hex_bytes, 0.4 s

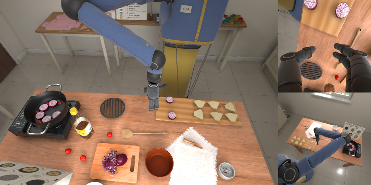R 55 832 611, -3 100 5, 19 6 -98, 56, tips 0 -40 176, 15 38 178, -15 38 178. Base. Camera 970, -2 77 64, 100 3 0

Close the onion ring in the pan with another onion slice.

C2F9B5962798812832A29800800800800800800800800800800800800
